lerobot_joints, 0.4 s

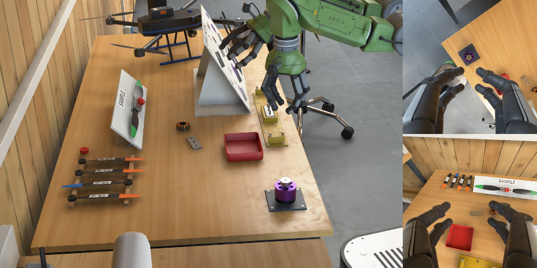R joints 5 -29 46 94 22 -69 105, 577 -232 298, 79 -3 -62, -3 -100 0, 71, tips 18 -43 147, 18 43 147, -18 43 147, -18 -43 147. L joints -10 7 51 56 62 -150 -154, 549 113 289, 0 0 -100, 69 -72 0, 21, tips 18 18 147, 18 -18 147, -18 -18 147, -18 18 147. Torso joints 813. Base. Camera 1106 1453 994, -22 -85 -48, -96 27 -4
{"right_j1.pos": 5.4, "right_j2.pos": -29.2, "right_j3.pos": 45.8, "right_j4.pos": 93.7, "right_j5.pos": 22.1, "right_j6.pos": -68.7, "right_j7.pos": 105.2, "right_grip.pos": 56, "right_thumb_x.pos": 18.4, "right_thumb_y.pos": -43.1, "right_thumb_z.pos": 146.6, "right_index_x.pos": 18.4, "right_index_y.pos": 43.4, "right_index_z.pos": 146.9, "right_middle_x.pos": -18.4, "right_middle_y.pos": 43.4, "right_middle_z.pos": 146.9, "right_ring_x.pos": -18.4, "right_ring_y.pos": -43.4, "right_ring_z.pos": 146.9, "left_j1.pos": -10.3, "left_j2.pos": 6.8, "left_j3.pos": 50.8, "left_j4.pos": 55.9, "left_j5.pos": 61.7, "left_j6.pos": -150.0, "left_j7.pos": -154.1, "left_grip.pos": 16, "left_thumb_x.pos": 18.4, "left_thumb_y.pos": 18.4, "left_thumb_z.pos": 146.7, "left_index_x.pos": 18.4, "left_index_y.pos": -18.3, "left_index_z.pos": 146.7, "left_middle_x.pos": -18.4, "left_middle_y.pos": -18.3, "left_middle_z.pos": 146.8, "left_ring_x.pos": -18.4, "left_ring_y.pos": 18.3, "left_ring_z.pos": 146.7, "t1.pos": 813.3, "forward.pos": 0.0, "left.pos": 0.0, "turn_left.pos": 0.0}

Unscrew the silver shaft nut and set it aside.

{"right_j1.pos": 5.3, "right_j2.pos": -29.3, "right_j3.pos": 45.8, "right_j4.pos": 93.5, "right_j5.pos": 21.9, "right_j6.pos": -68.2, "right_j7.pos": 105.1, "right_grip.pos": 57, "right_thumb_x.pos": 18.4, "right_thumb_y.pos": -42.9, "right_thumb_z.pos": 146.9, "right_index_x.pos": 18.4, "right_index_y.pos": 43.8, "right_index_z.pos": 146.9, "right_middle_x.pos": -18.4, "right_middle_y.pos": 43.8, "right_middle_z.pos": 146.9, "right_ring_x.pos": -18.4, "right_ring_y.pos": -43.7, "right_ring_z.pos": 146.9, "left_j1.pos": -10.3, "left_j2.pos": 6.6, "left_j3.pos": 50.8, "left_j4.pos": 55.9, "left_j5.pos": 61.2, "left_j6.pos": -149.5, "left_j7.pos": -154.6, "left_grip.pos": 16, "left_thumb_x.pos": 18.4, "left_thumb_y.pos": 18.1, "left_thumb_z.pos": 147.1, "left_index_x.pos": 18.4, "left_index_y.pos": -18.5, "left_index_z.pos": 147.0, "left_middle_x.pos": -18.4, "left_middle_y.pos": -18.5, "left_middle_z.pos": 147.0, "left_ring_x.pos": -18.4, "left_ring_y.pos": 18.5, "left_ring_z.pos": 147.0, "t1.pos": 766.4, "forward.pos": 0.1, "left.pos": -0.2, "turn_left.pos": 0.0}
